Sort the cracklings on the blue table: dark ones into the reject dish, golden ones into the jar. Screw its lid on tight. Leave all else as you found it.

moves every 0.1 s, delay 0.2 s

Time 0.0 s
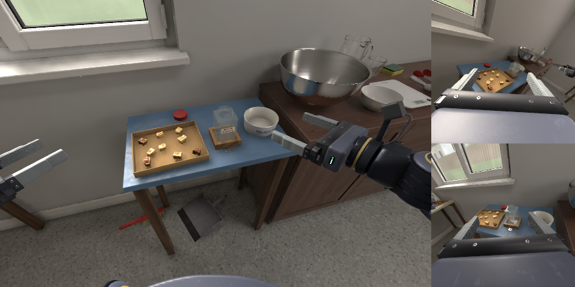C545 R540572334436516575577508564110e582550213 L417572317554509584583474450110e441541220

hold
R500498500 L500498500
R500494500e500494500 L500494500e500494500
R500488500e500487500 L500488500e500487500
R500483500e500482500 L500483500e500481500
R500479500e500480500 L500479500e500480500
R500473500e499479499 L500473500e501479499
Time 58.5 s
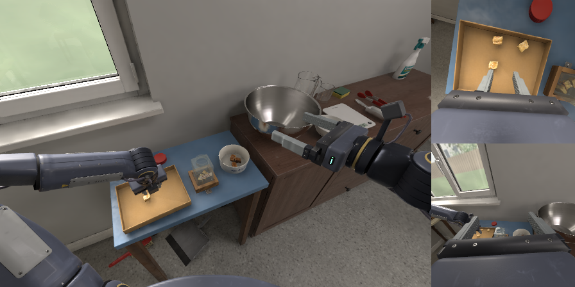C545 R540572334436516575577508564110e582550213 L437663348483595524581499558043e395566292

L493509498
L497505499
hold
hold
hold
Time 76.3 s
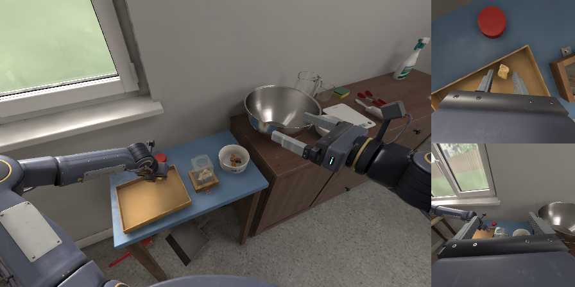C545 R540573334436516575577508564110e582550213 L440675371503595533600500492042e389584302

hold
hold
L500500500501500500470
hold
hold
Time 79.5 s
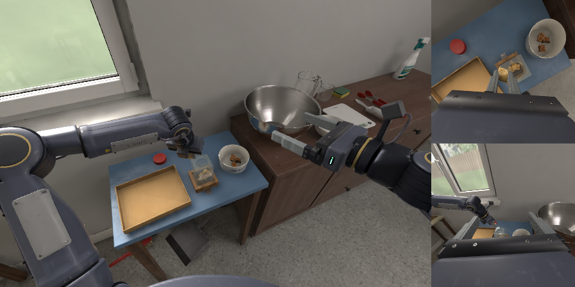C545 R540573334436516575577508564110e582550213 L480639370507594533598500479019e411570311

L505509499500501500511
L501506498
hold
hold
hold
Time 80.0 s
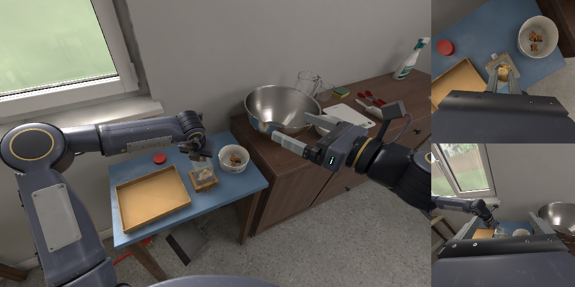C545 R540573334436516575577508564110e582550213 L485643370507594533598500478030e414571314

hold
hold
L495492502499497499500
L491485505498493498500
L486488507497488496500
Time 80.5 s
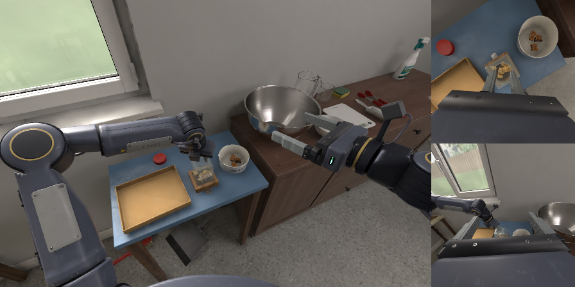C545 R540573334436516575577508564110e582550213 L484642370507594532598500480030e414571313

L481496509496485496540e492504498
L479503510496483496540
L480506510496483496540
L481508510496483496540
L481509509496483496534
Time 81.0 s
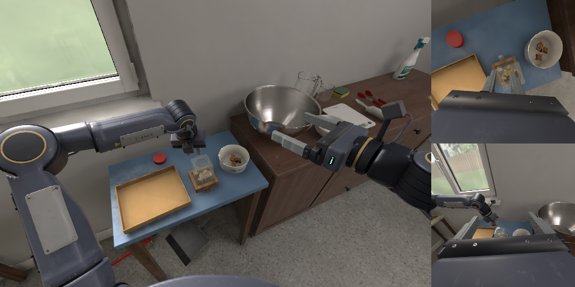C545 R540572334436516575577508564110e582550213 L476640375506596528600492505037e410572312

L480510509496482496500
L481510509496482496500
L482510509496483497500
L482511509496483497500
L482512509496482497500
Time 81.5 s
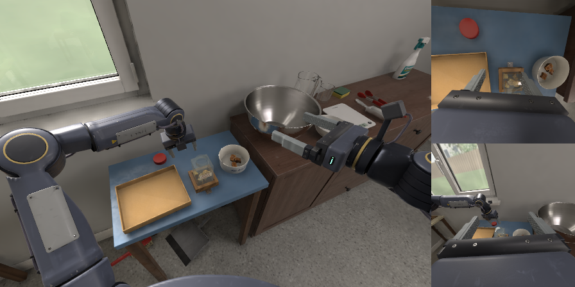C545 R540572334436516575577508564110e582550213 L466645381505597522592487538078e408575313

L481512509496482498500
L482511509496483498500
L483512509496483498500
L483512509496482498500
L483512508496482499500
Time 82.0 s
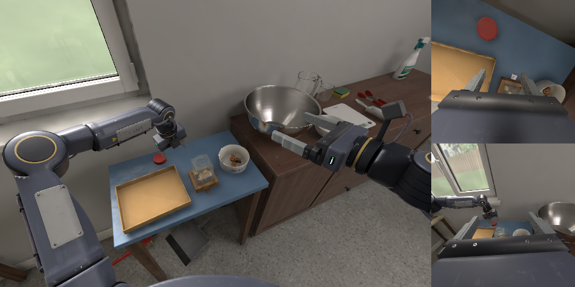C545 R540572334436516575577508564110e582550213 L456652386504599515573487567078e408580316

L483512508497483499500
L482513508497482499500
L483513508497482499500
L483513509496482500500
L483513509496482500500
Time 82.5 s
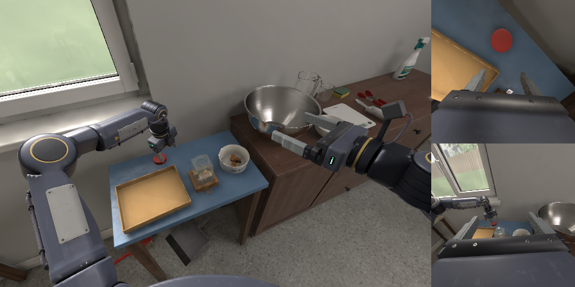C545 R540572334436516575577508564110e582550213 L446659391502600509546491588078e409585319

L483512508497483500500
L484511507497484500500
L486510506497485500500
L489509506498488500500
L491507504499491501500
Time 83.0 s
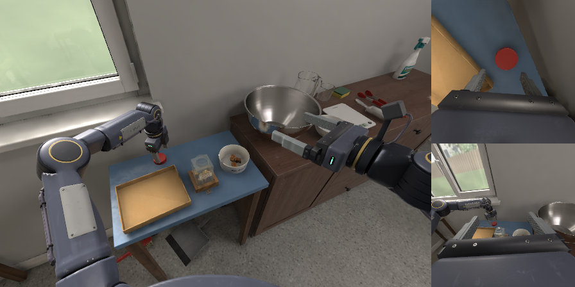C545 R540572334436516575577508564110e582550213 L437667396501600502515498599078e411592323

L493504503499493501500
L496502502499495500500
L498501500
L500500499
hold
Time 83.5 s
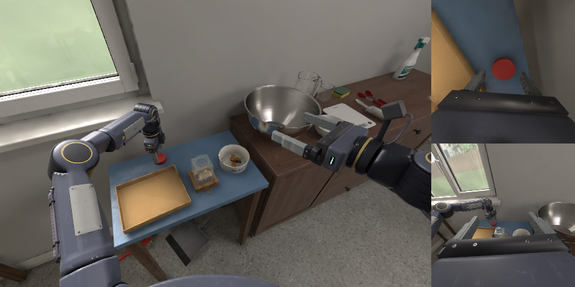C545 R540572334436516575577508564110e582550213 L434670398500600500501500600078e412595325

hold
L500501499500496500500
L500503499500491500500
L500505499500488500500
L500506499500486500500
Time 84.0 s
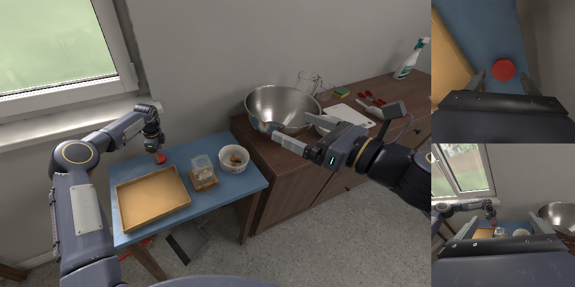C545 R540572334436516575577508564110e582550213 L433671398500600500494500600078e412595325

L500507499500486500500
L500506499500487501500
L500505499501489501500
L500504499501490500500
L500503499500492500500
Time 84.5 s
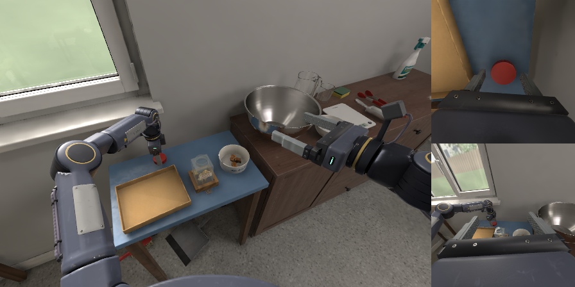C545 R540572334436516575577508564110e582550213 L434674398500600500470500596078e413596325

L500504500500494500500
L500506500
L499506499
L500503499
L500501499
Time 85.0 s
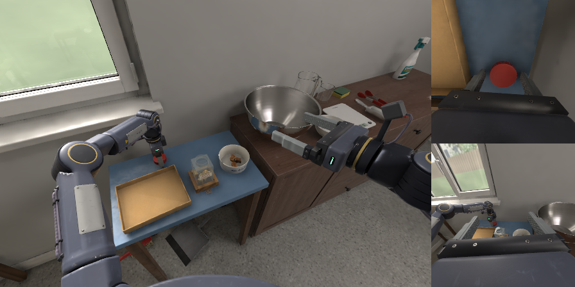C545 R540572334436516575577508564110e582550213 L433677398500600500462500592078e413597326

hold
L500499499500500500460
L501499499500500500460
L501499499500500500460
hold
L500499499500500500460
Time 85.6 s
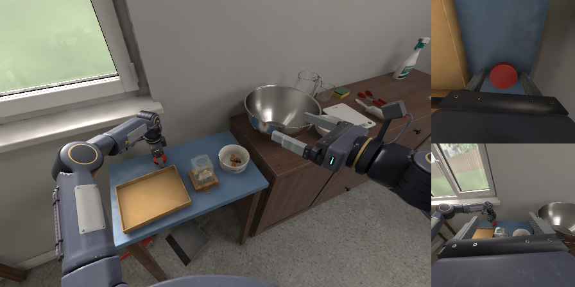C545 R540572334436516575577508564110e582550213 L434678398500600500462500592065e413597326

L500499499500500500490
L500494500500500500490
L500484500500500500490
L500477499500496500500
L499476499500488500500
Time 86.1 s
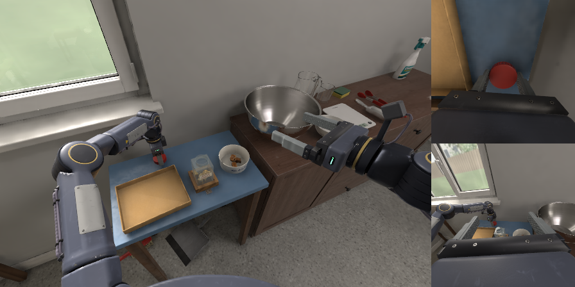C545 R540572334436516575577508564110e582550213 L434675398500600500462500592058e413596326

L500482499500487500500
hold
L500498499
hold
hold
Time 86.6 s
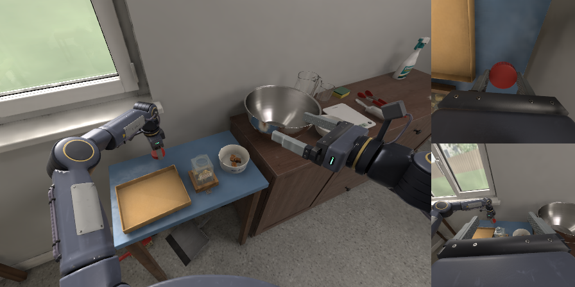C545 R540572334436516575577508564110e582550213 L434668398500600500449500586058e414592325

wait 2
L509490495500505500500
L518479489500510500500e498489495
L526471485500514500500e500483493
L530470483500516500500
L534468482500518500500
L534470480500518500500
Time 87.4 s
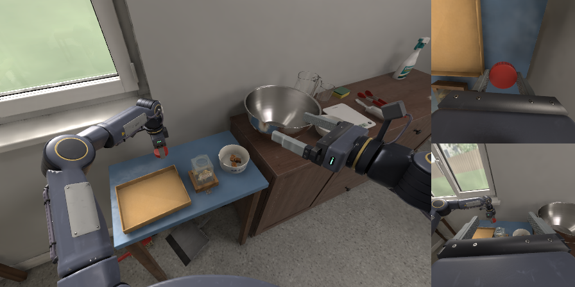C545 R540573334436516575577508564110e582550213 L442659394500600500464500593058e414585322

L535473480500518499500
L538474479499518499500
L540477478499518500500
L539481478500518500500
L537488478500517500500
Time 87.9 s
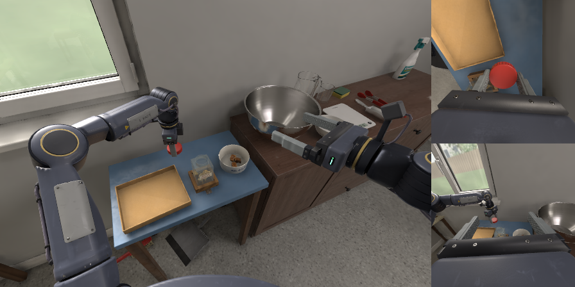C545 R540573334436516575577508564110e582550213 L462644383500600500498500600058e419575319

L536493479500515500500
L531500483500513500500
L525505486500510499500
L518507489500506499500
L512507492
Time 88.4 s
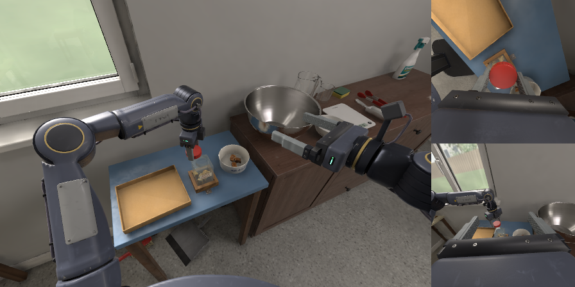C545 R540573334436516575577508564110e582550213 L481640373500600500526500596058e425573319

L507506496500501500500
L501506498500499500500
L498504500500492500500
L497503500500485500500
L498503498500482500500
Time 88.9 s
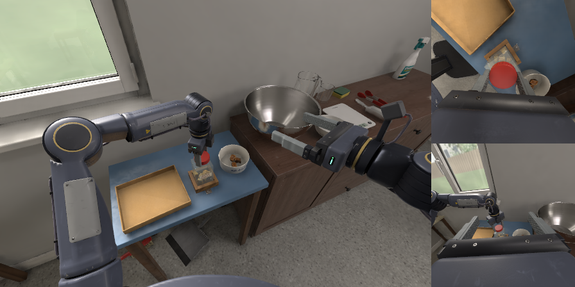C545 R540573334436516575577508564110e582550213 L485644370500600500528500596058e426573320

L499500497500482500500e499499499
L501499497500481500500
L501500498500481500500
L502499499500482500500
L502498500500482500500
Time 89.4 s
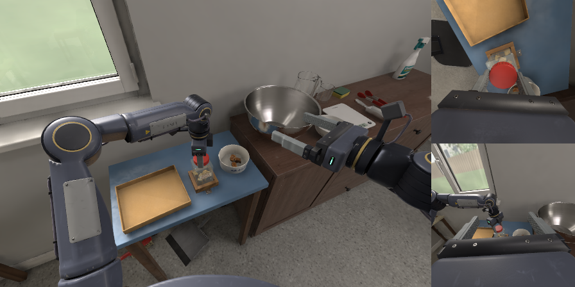C545 R540573334436516575577508564110e582550213 L485645370500600500494500600058e427572319

L501499502500482500500
L500499502500482500500
L499499501500482500500
L498499500501482500500
L498501499501482500500
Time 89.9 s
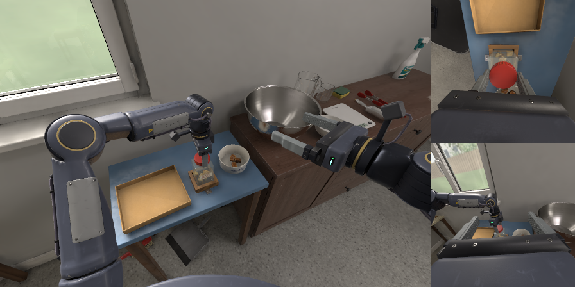C545 R540573334436516575577508564110e582550213 L486645371500600500461500592058e429571319

L499503497500484500500e513485492
L500505497500489500500e515484491
L500504499e508493496
hold
hold
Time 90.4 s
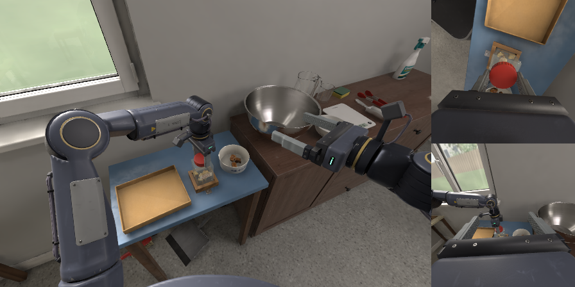C545 R540573334436516575577508564110e582550213 L485646370500600500437500578058e433565316

L500504499
hold
L500504499500504500500
L500504499500523500500
L500504499500544500500
L500504499500554500500
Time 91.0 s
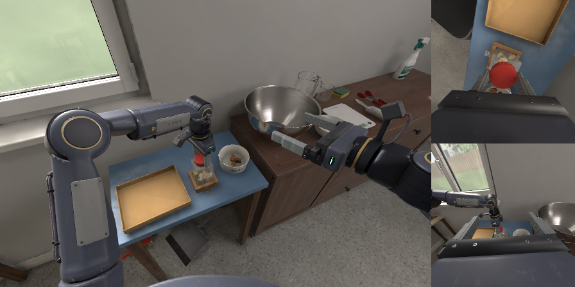C545 R540573334436516575577508564110e582550213 L485646371500600500449500586058e433566317

L500504499500556500500
L500504499500556499500
L500504499500556499500
L500503499500557500500
L500503499500557500500
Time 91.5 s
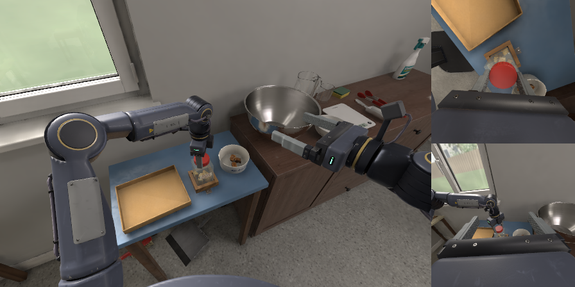C545 R540573334436516575577508564110e582550213 L485646371500600500536500593058e429571319

L500503499499556499500
L500503499499557500500e491516507
L500503498500556500500
L500503498499556499500
L499503499499555500500
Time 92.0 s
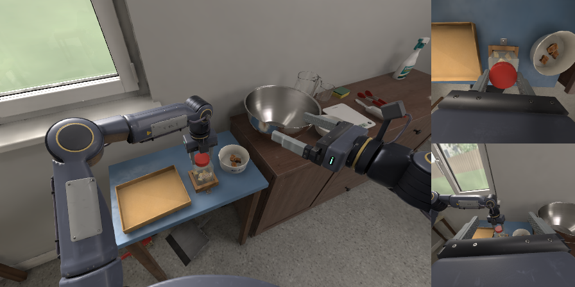C545 R540573334436516575577508564110e582550213 L485646371500600500599500515058e425577322

L500502498499555500500
L499502498499555500500
L499502498499557500500
L499502499499556500500
L500502499499556500500e496516506
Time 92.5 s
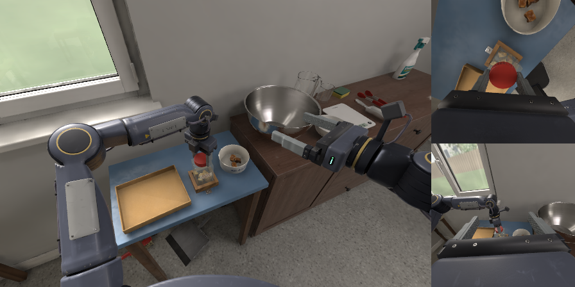C545 R540573334436516575577508564110e582550213 L485646370500600500565500424058e422582324

L499502499499555500500
L499502499500556500500
L499502498500557500500
L500501499500556500500
L500501499499555500500
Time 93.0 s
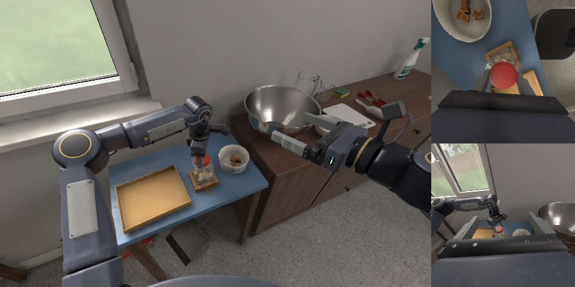C545 R540573334436516575577508564110e582550213 L485646370500600501467501406058e421588326

L499501499499556500500
L499501499500557500500e498513504
L499501499500556500500
L500501499500555500500
L500501499500556500500
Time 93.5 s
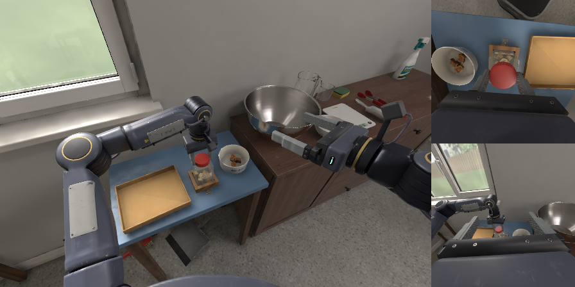C545 R540572334436516575577508564110e582550213 L485647370500600500402500480058e420593327

L499501499500555500500
L499500499500553500500e499511503
L500500499500533500500
hold
hold
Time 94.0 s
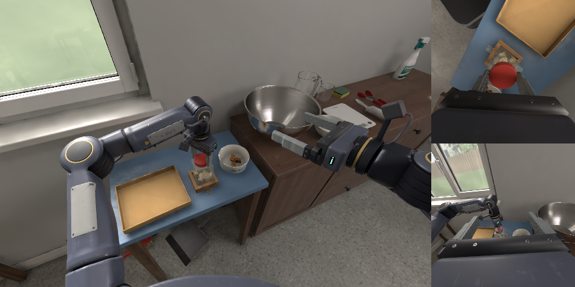C545 R540572334436516575577508564110e582550213 L485647370500600500428500569058e420596329

hold
L500500499500500500511
hold
hold
hold
L499499500500499500500
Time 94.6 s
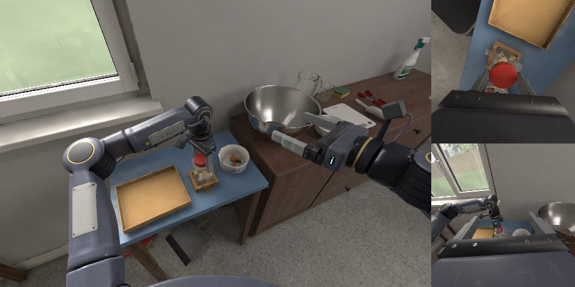C545 R540572334436516575577508564110e582550213 L485647370500600500431500572069e420597329

L499499499500497500500
L499499499500486500500
L499499499500467500500
L500499499501454500500
L500499499501448500500
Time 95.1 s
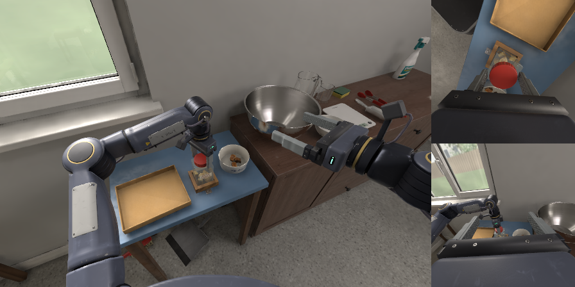C545 R540572334436516575577508564110e582550213 L485647370500600500420500561069e420595328

L500499499500449500500
L499499499500449500500e501496499
L500500500500448500500
L500500499500449500500
L500499499500449500500
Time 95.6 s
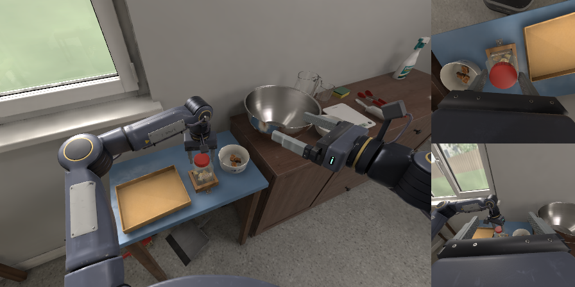C545 R540572334436516575577508564110e582550213 L485647370499600500405499470069e420592327

L499499499501450500500
L500499499501450500500
L499499499500449500500
L500499499500448500500e501494498
L500500499500449500500
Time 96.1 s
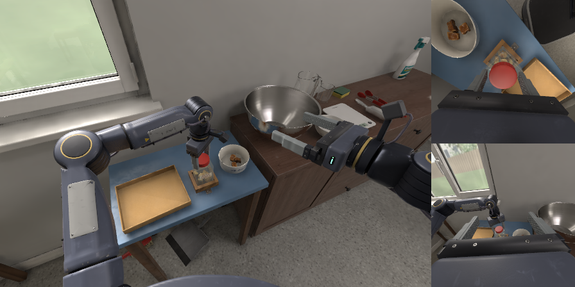C545 R540572334436516575577508564110e582550213 L485647370500600500480500402069e421586325

L500500499501449500500
L499499500501450500500
L499499499500450500500
L499499499500448500500
L500499499500460500500
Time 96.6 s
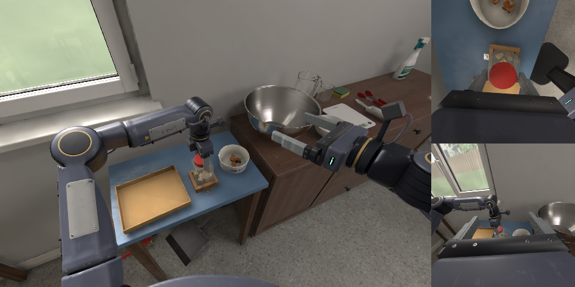C545 R540573334436516575577508564110e582550213 L485647370500600500562500421069e423582324

L500499499500482500500
hold
hold
L500499499500500500460
L500499499500500500460
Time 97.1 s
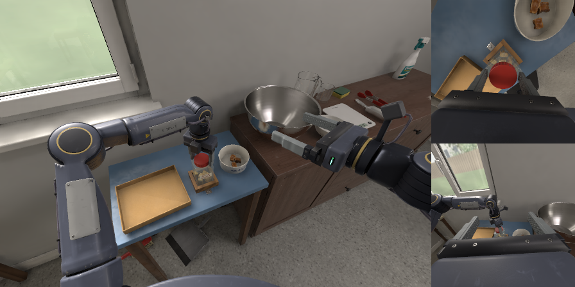C545 R540573334436516575577508564110e582550213 L485647370500600499590500457069e424580323

L500499499501500500460
L500500499501500500460
L499500499500500500490
L499500500500500500490
L500501499500504500490
L500502499500512500500e497508503
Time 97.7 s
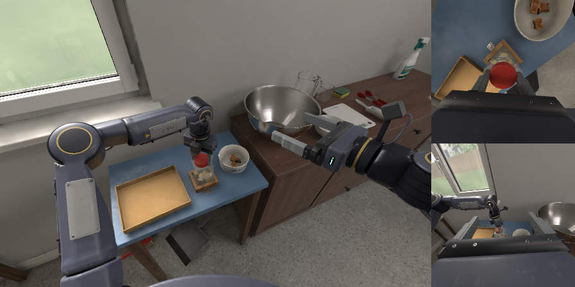C545 R540573334436516575577508564110e582550213 L485647370500600500590500457058e424579323

L500503499500524500500
L499503499500538499500
L500503499500547500500
L500503499500551500500
L500503499500551499500
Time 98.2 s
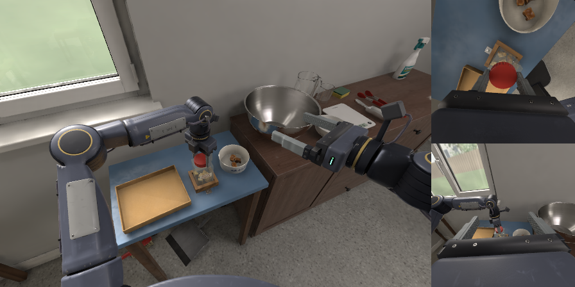C545 R540573334436516575577508564110e582550213 L485647370499600500556500417058e422583325

L499503499500550499500
L500502499500550500500
L500502499500550500500
L500502499500550499500
L500502499499550499500e497513504
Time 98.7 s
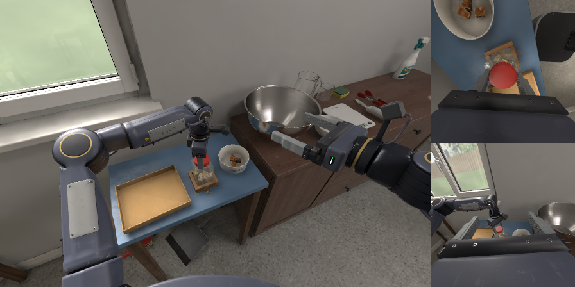C545 R540573334436516575577508564110e582550213 L485647370499600500475500403058e421587326

L500502499499551500500
L500502499499551500500
L500502499500550499500
L500502499499550499500
L500502499499551500500e500512504
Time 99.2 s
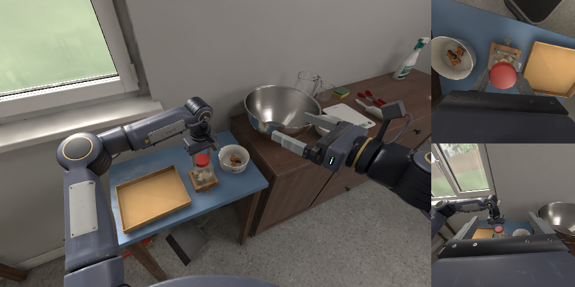C545 R540572334436516575577508564110e582550213 L485647370500600501407500462058e420592327

L500501499500550500500
L500501499500550500500
L500501499499551500500
L500501499499540500500
L500501499500521500500
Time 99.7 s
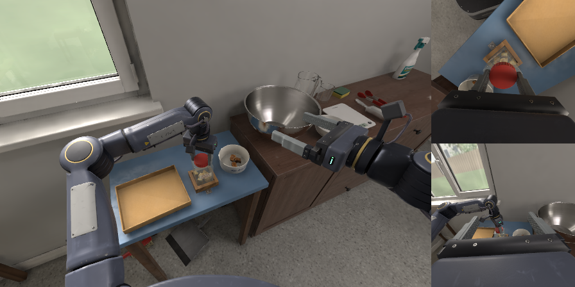C545 R540572334436516575577508564110e582550213 L485647370500600500419500559058e419596328

hold
hold
hold
L500501498500506500516
hold
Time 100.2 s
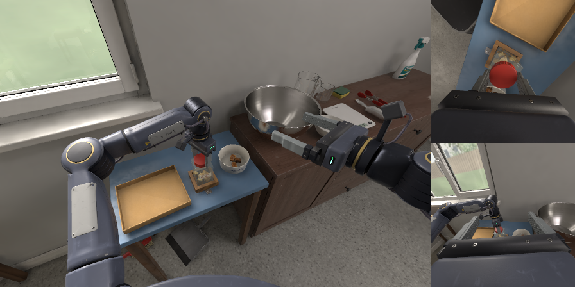C545 R540572334436516575577508564110e582550213 L485647371500600500427500569058e419596328

hold
hold
L500500499
hold
L500496499500502500537
L500486499500501500500
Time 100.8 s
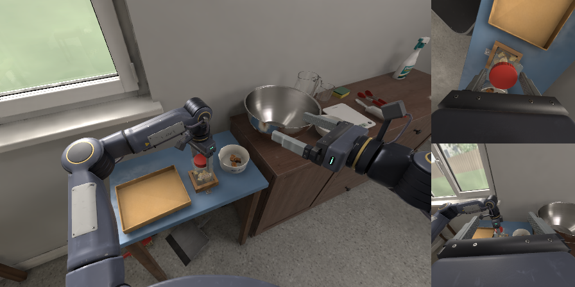C545 R540572334436516575577508564110e582550213 L485648370500600500431500572081e419596328

L500475498501500500500
L499465495506500498500e493484492
L497460492512500496500e483481486
L494464486514500496500
L494472480513500496500
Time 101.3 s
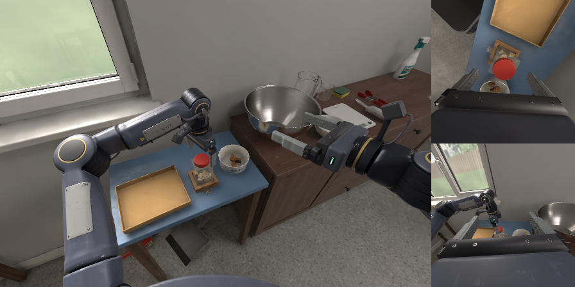C545 R540573334436516575577508564110e582550213 L485633368503600509431496572110e416589325

L494481480511500497500
L494488482509500497500
L496493486506500498500
L497496490503500499500
hold
